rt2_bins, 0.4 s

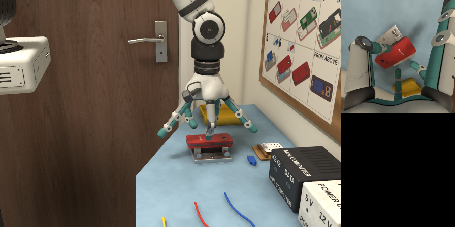R 549 -112 60, 0 2 -100, 12 99 2, 62, tips 0 -39 141, 111 -36 131, 23 31 141, -23 31 141, -111 -36 131. Camera 301 -857 400, 20 91 -35, 98 -21 -1

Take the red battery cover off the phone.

0 128 128 113 133 127 128 155 128 128 128 128 128 128 128 128 128 128 128 128 128 128 128
